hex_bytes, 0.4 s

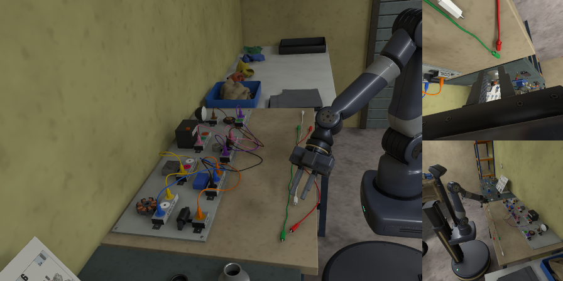R 178 595 774, -50 69 -52, 80 14 -59, 21. Base. Camera 684, -5 46 88, 99 11 0

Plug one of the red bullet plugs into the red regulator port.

94E908905844755A4DCE8800800800
